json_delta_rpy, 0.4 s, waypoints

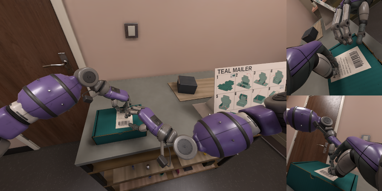R 446 -34 953, 53 64 -56, 64 13 76, 23, tips 15 27 124, 21 65 125, 4 66 125, -12 66 121. L 535 -9 924, 2 0 -100, -3 100 0, 3, tips 15 -39 123, 21 -57 125, 4 -57 125, -13 -59 122. Base. Head -14 40. Camera 171 -21 1313, 74 -19 -64, -25 -97 0

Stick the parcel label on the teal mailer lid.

{"right": {"position": {"x": 5.8, "y": -26.3, "z": 1.8}, "rotation": {"roll": -11.6, "pitch": 0.5, "yaw": 0.4}, "thumb": {"thumb_x": 0.5, "thumb_y": 0.7, "thumb_z": 0.2}, "index": {"index_x": 0.0, "index_y": 0.1, "index_z": 0.8}, "middle": {"middle_x": 0.0, "middle_y": 0.2, "middle_z": 0.1}, "ring": {"ring_x": 0.0, "ring_y": 0.1, "ring_z": 0.0}}, "left": {"position": {"x": 1.0, "y": 3.5, "z": -8.6}, "rotation": {"roll": 0.8, "pitch": 0.1, "yaw": 0.1}, "grip": 0.14, "thumb": {"thumb_x": 0.2, "thumb_y": 6.2, "thumb_z": 1.4}, "index": {"index_x": -0.1, "index_y": -3.9, "index_z": 1.8}, "middle": {"middle_x": -1.0, "middle_y": -4.0, "middle_z": 1.0}}, "base": {"forward": -0.1, "left": 0.0, "turn_left": 0.0}}
